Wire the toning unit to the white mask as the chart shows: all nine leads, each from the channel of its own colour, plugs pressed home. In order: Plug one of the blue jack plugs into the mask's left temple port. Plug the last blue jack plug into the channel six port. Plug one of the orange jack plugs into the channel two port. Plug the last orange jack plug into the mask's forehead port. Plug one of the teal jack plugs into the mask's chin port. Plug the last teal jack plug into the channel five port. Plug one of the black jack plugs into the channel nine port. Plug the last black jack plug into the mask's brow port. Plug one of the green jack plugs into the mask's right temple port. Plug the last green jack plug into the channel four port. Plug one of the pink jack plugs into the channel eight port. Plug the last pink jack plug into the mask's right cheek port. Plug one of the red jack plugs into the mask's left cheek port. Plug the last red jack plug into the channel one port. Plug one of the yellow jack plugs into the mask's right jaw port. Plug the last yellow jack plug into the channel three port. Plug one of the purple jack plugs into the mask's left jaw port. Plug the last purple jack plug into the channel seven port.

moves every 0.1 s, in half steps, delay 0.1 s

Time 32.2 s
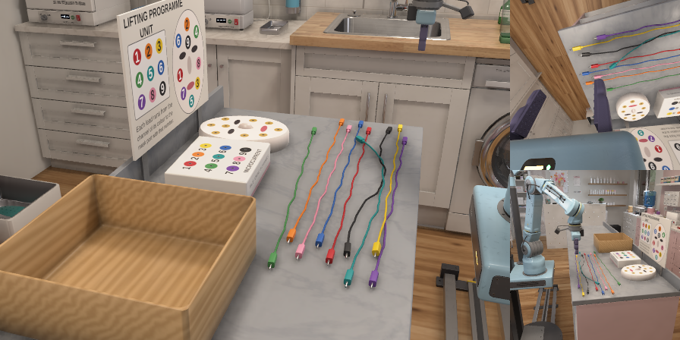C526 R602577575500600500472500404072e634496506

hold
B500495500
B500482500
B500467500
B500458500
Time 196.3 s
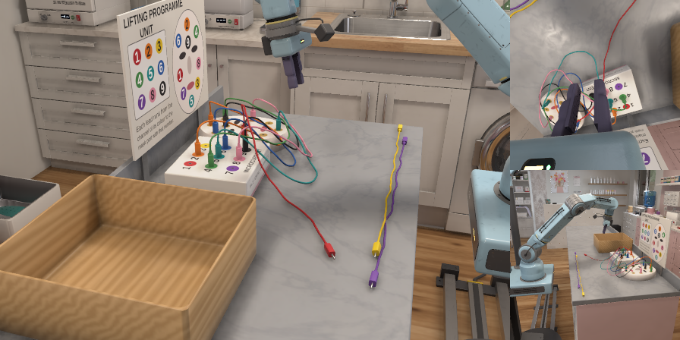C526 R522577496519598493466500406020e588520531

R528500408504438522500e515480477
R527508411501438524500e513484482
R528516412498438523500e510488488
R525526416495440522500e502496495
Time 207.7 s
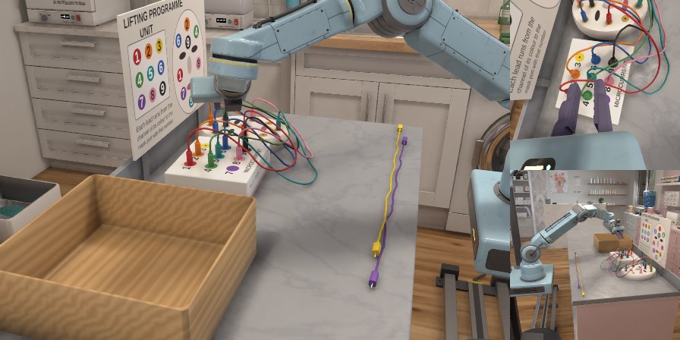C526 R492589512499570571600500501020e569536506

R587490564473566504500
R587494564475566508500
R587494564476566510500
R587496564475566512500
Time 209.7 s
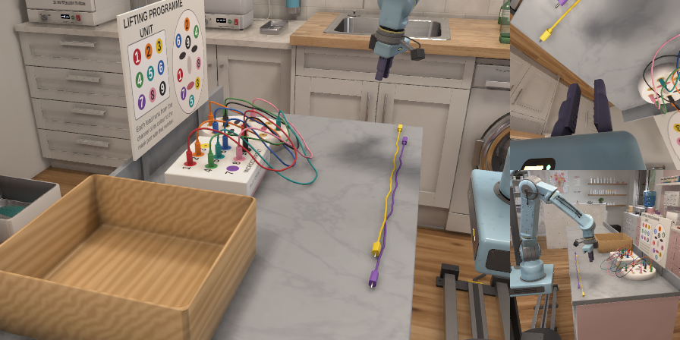C526 R583599579487598513427499432020e646500538

R548548539517548512500
R531540527514536506500
R521538521513530505500
R520536517513528503500
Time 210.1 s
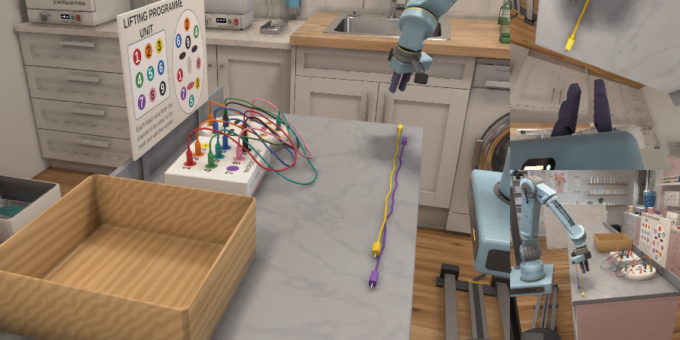C526 R592609587487595529409500459020e641500537

R520534517511528504500
R513530513511526504500
R508528507510524502500
R505526506510524502500
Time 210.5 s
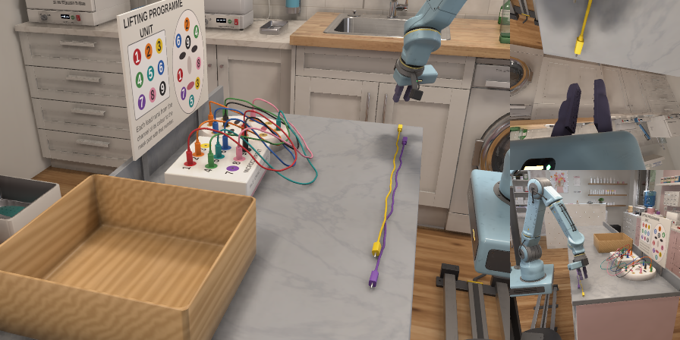C526 R596616590491592538402500478020e630502537

R506526508510524502500
R508526507510524502500
R506532508516536501500e465522528
R504540507521550498500e452534542
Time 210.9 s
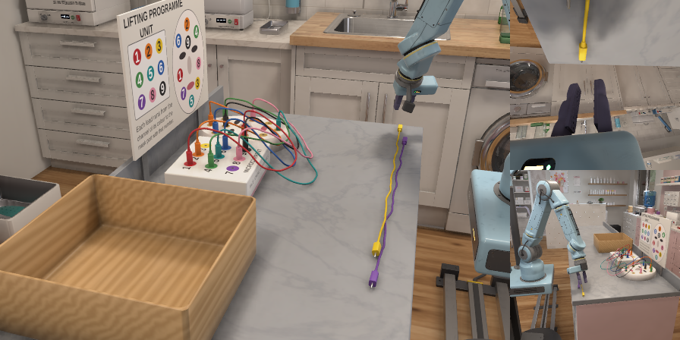C526 R598622591499589546400500497020e621505540

R501536506520546499500e452534533
R499524503513532500500
R501512502506518499500
R500504500
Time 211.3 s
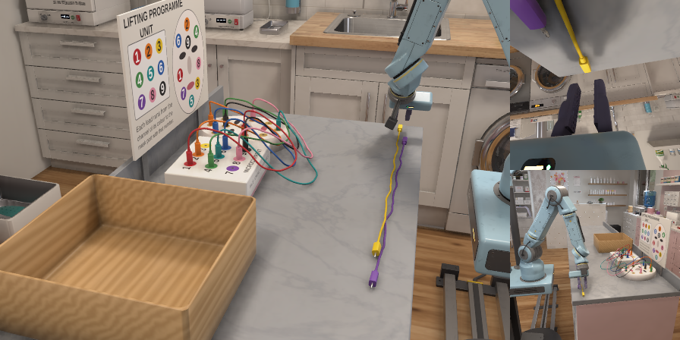C526 R598629592514582555403500525020e613511545

hold
hold
R501508502500502500500
R504518503
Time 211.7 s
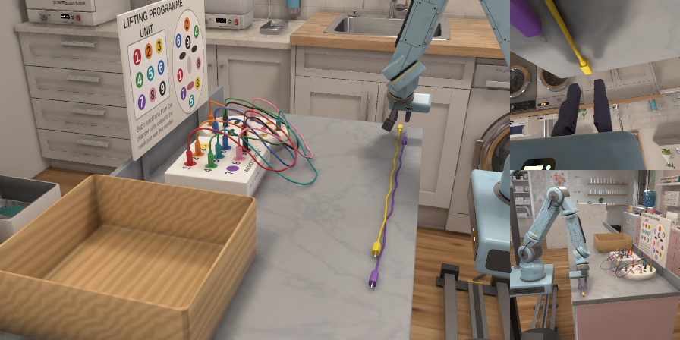C526 R598629593515582555404500527020e613511545

R504522504500502500500
R505520502
R503520501
R500518500
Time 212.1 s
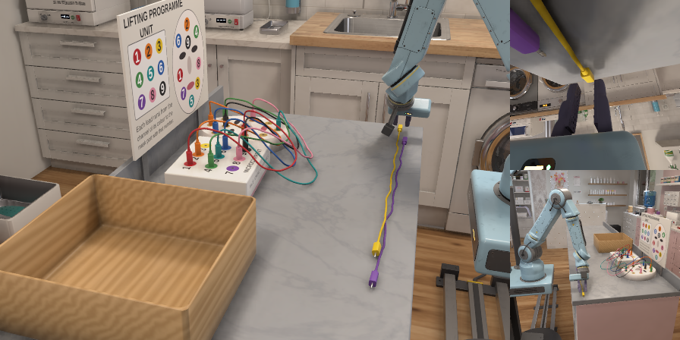C526 R599634593516582555404500528020e611514549

R498514501
R500508500
R502504499
R502500499500500500480
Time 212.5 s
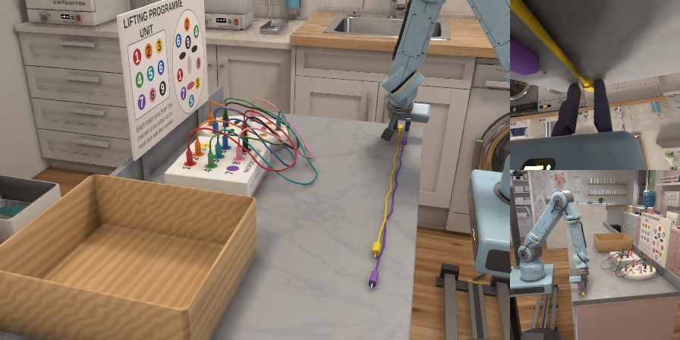C526 R599636593516582555404500528020e610516550

R502500499
hold
hold
R499498498
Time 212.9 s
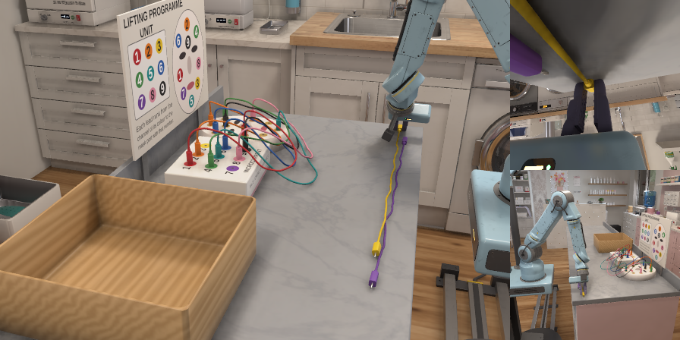C526 R599636593516582555404500528011e610516550

R496490496498500501500
R492480493496502502500
R483466493488502504500e529474481
R472456494482502504500e547470486
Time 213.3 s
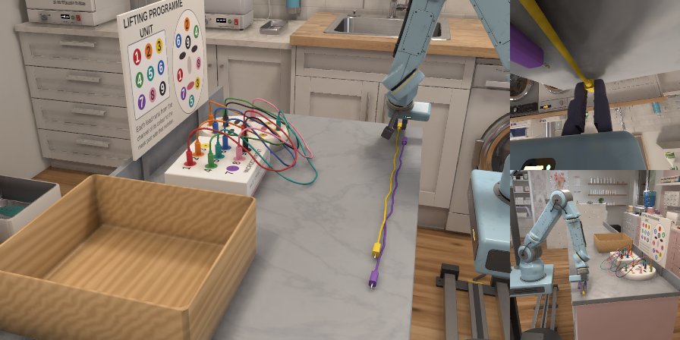C526 R598633592516583553404500529011e613512547

R466450494479504506500e558474496
R454446496475504508500e560482508
R445444498473504509500e551488513
R435440499471504510500e539496516
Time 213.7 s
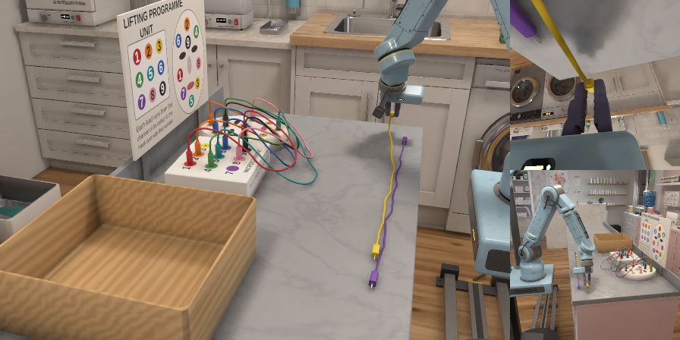C526 R589622591513592538405500532011e624508548

R420434500466504512500
R410432502460504513500
R404436505459504516500
R400442505459506516500e491540558
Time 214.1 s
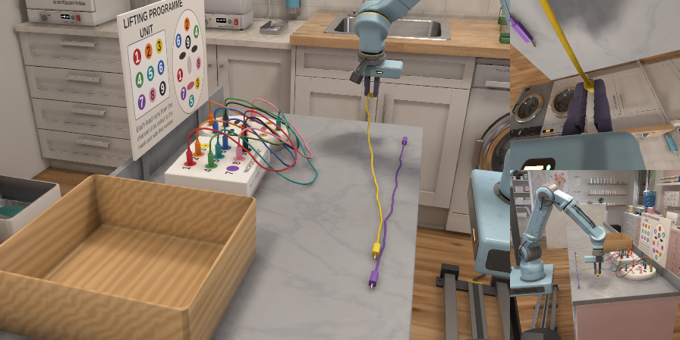C526 R572608591505599513406500535011e628511554

R396446507457506517500
R393454509457504517500
R388464508458504519500
R387472507456506519500
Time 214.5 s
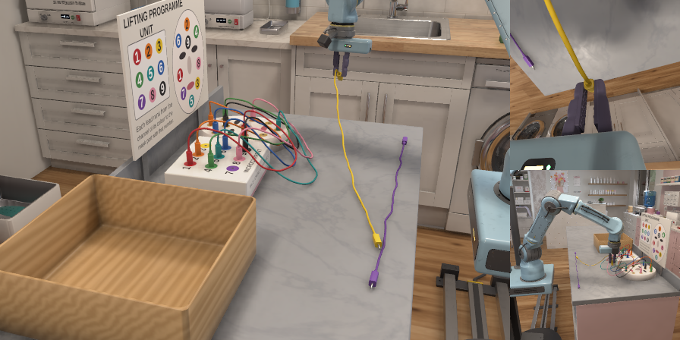C526 R549596592493598482408500538011e620523567

R390482508456506519500e435596559
R397490509458506519500e432606552
R406496509458506519500
R418504505457504521500
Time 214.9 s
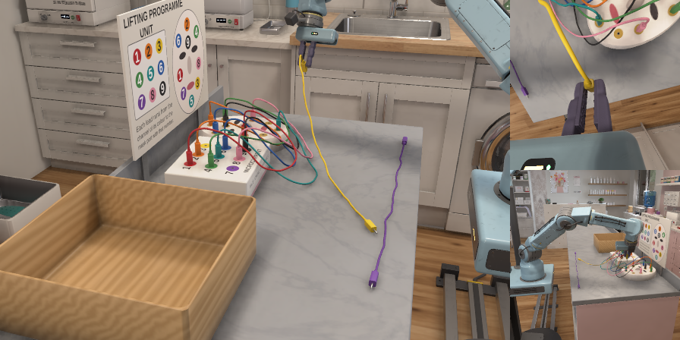C526 R526592594478585453409500542011e605544577

R439518499455504522500
R460530495459504520500
R479530495467504514500
R493520495479502508500
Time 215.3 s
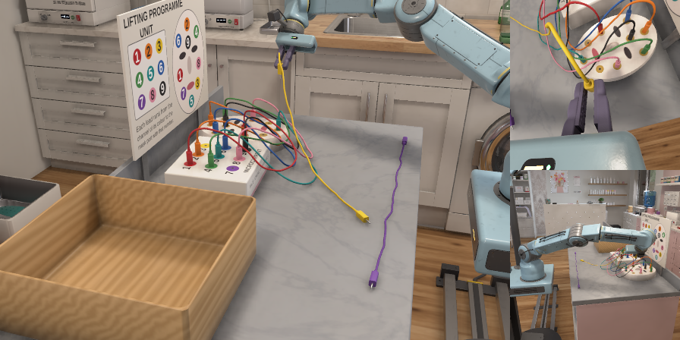C526 R514595594465563431410499544011e599562583

R498510496491502504500
R500506500
hold
hold
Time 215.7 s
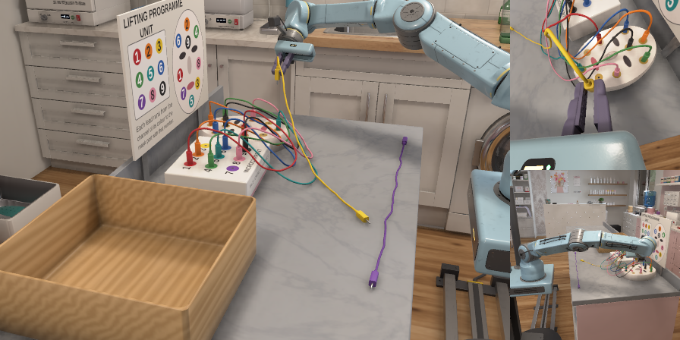C526 R514597593463557427411499545011e600563584

R490500485
R481500471
R476504465
R480512470
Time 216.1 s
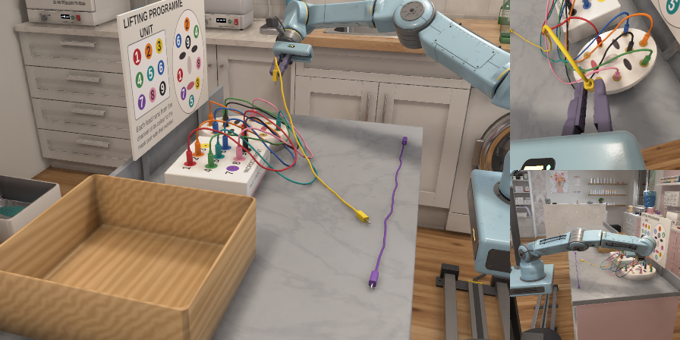C526 R511597589463558427411499545011e599562582

R486528480
R492544488
R496560496
R500566500e504536516
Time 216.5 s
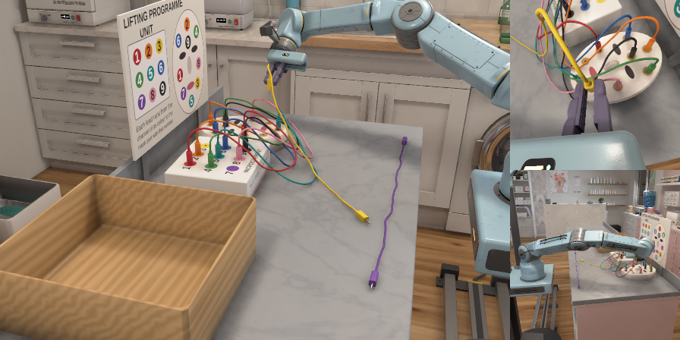C526 R508605585463557427411500545011e598564583

R501566502
R501556502
R500540500
R500526500
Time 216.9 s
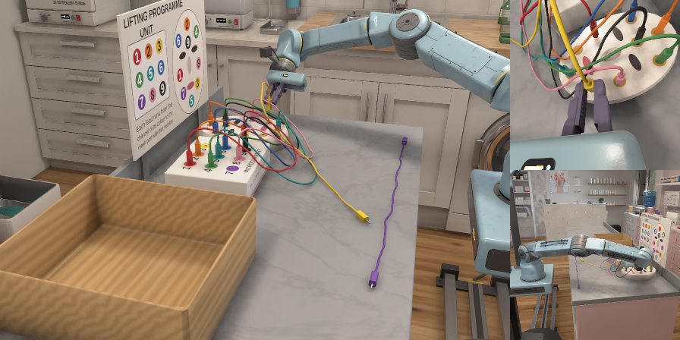C526 R509618585463557427411500545011e599571585

R500512496
R499504489
R499500485
R499500480
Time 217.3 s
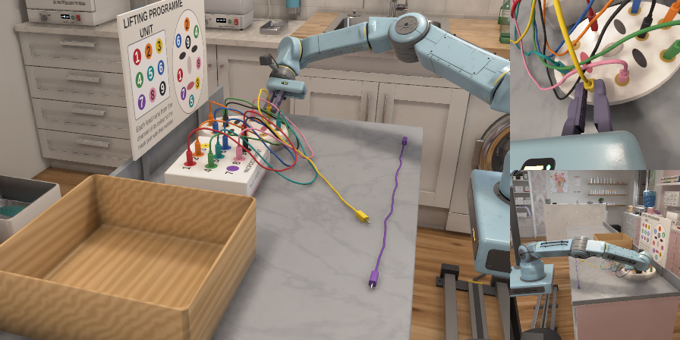C526 R508620584463558427411500545011e599571586

R500500478
R499498480
R500498496
R501498511
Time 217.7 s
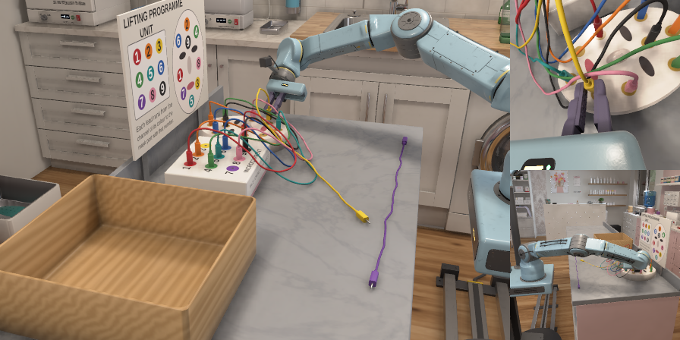C526 R508620579463557427411500545011e600569586

R501500515
R501500511
hold
R498502501
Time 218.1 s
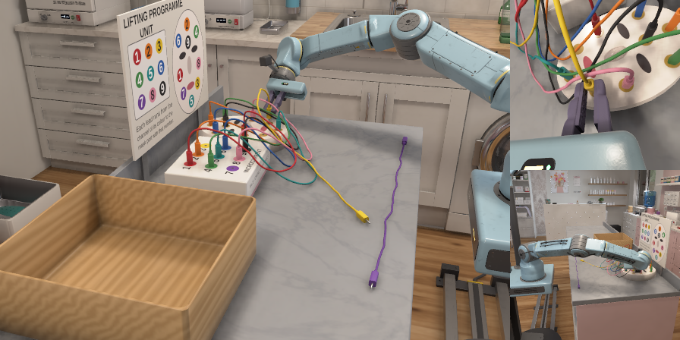C526 R508620582463558427411500545011e599570586

R500506500
R500510500
R500512500
R500512500
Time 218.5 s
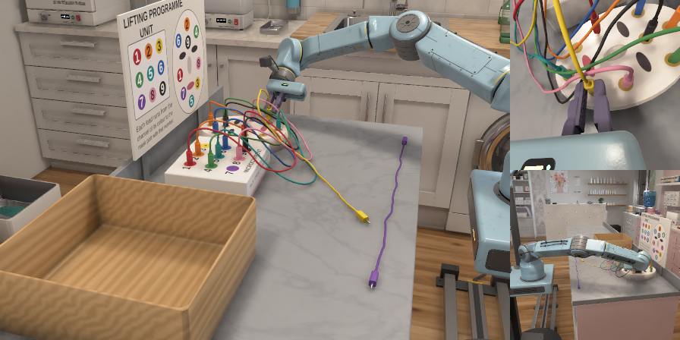C526 R508621582463557427411500545011e599571586

R500510500
hold
hold
R500510500
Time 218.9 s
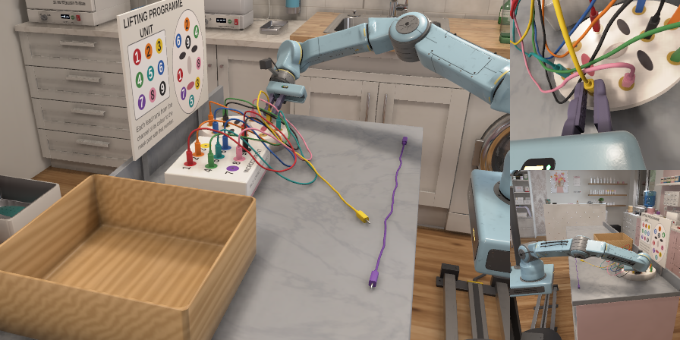C526 R508622582463557427411500545011e599571586

R500516500
R500520500
R498522501
R498528501
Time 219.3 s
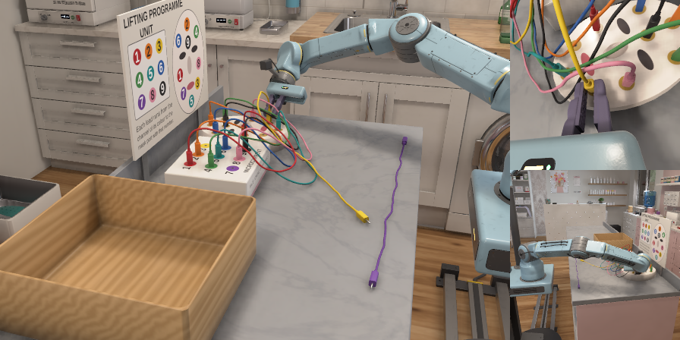C526 R508623582462557427411499545011e599573586

R500528500
hold
hold
R500526500
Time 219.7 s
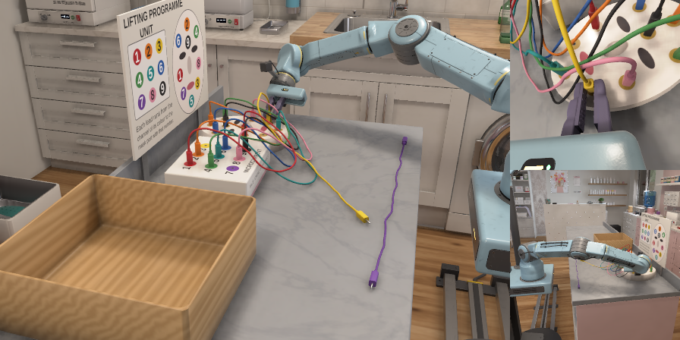C526 R508624582462556426411499545012e599573586

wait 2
R500522500
R500512500
R500500500
R500496500
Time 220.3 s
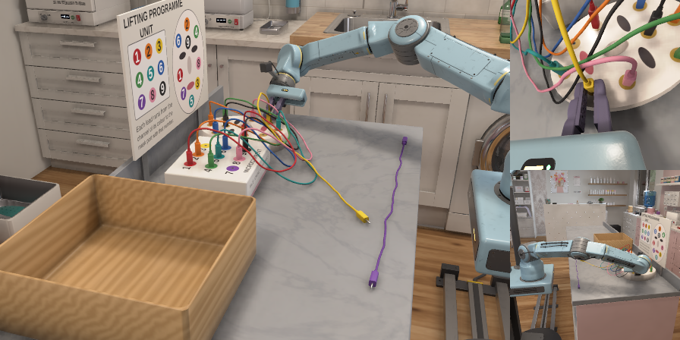C526 R508624582462556426411500545011e599573586

hold
hold
R500498500500500500510
R500500500500500500509
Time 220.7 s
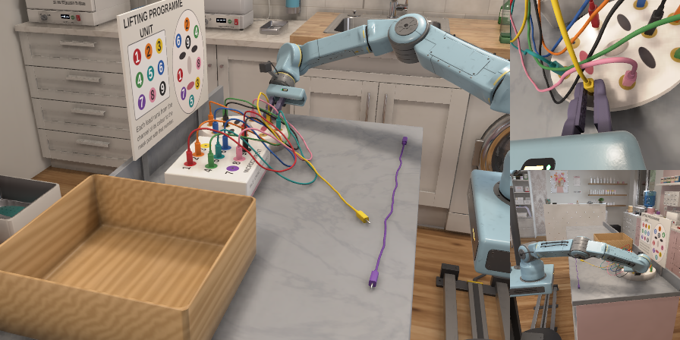C526 R508624582463558427411500545011e599572586

R498502501
R497502504
R500496509
R504490513
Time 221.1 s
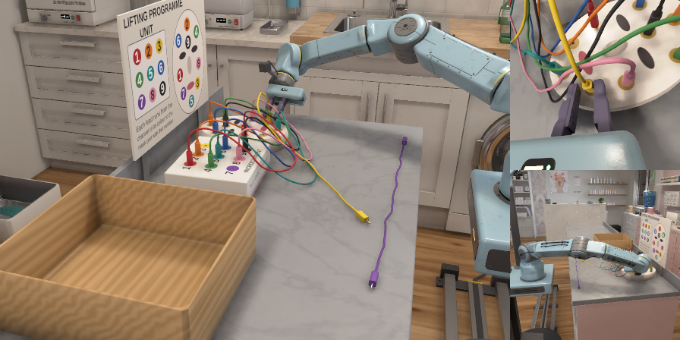C526 R508624582463558427411500545020e598573586

R507488514
R509486513500496500500
R512474516505484497500
R517462516512470496500
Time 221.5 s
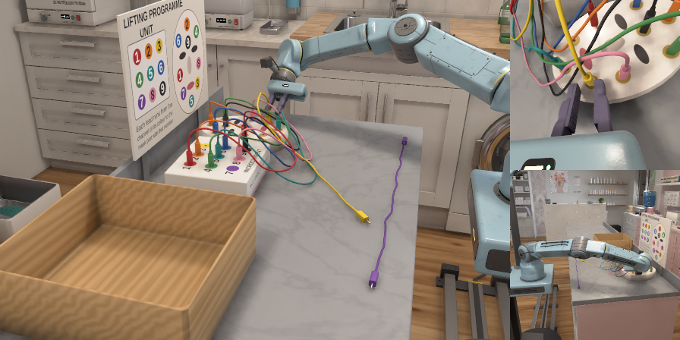C526 R510621586465558426410500543020e597572585

R524448495518454496500
R529442468521444494500
R530448443522438496500
R532458429524436499500e482432460
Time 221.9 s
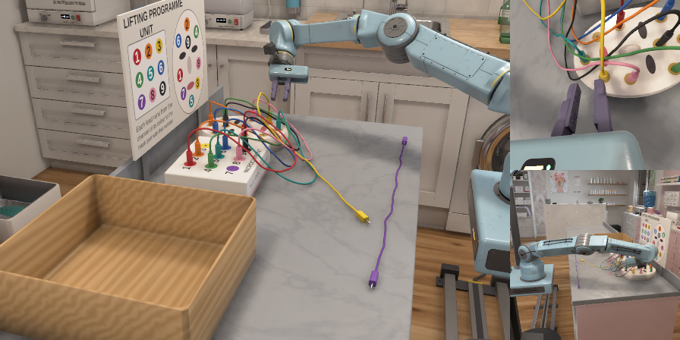C526 R515610583493569428400499509020e587566575

R531468422526436503500e500422464
R533470417527434505500
R531476418523436506500
R531478418522436509500
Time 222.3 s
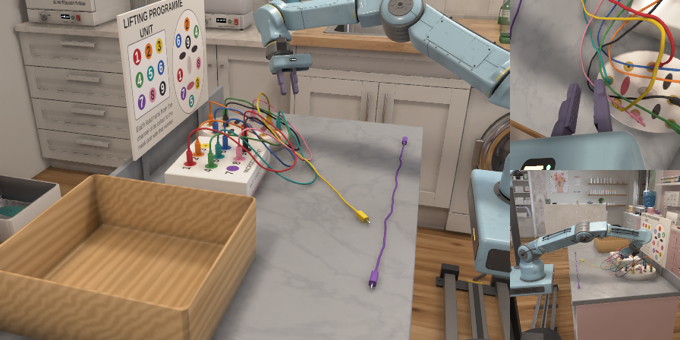C526 R522603566522581446408499461020e588549567

R531480418521436514500
R530482416520436517500e525430461
R532484420518438518500e527438464
R531486422514438520500e529440463
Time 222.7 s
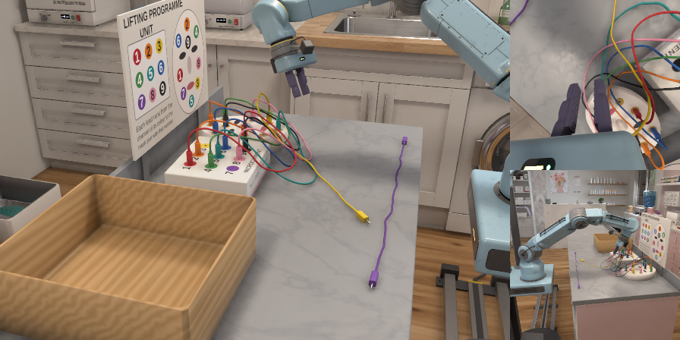C526 R529599548532591473437499423020e594533558

R530488421512438521500e531444464
R533490417511438522500e533448468
R531492418507438523500e536452473
R530494421503438523500e536460478
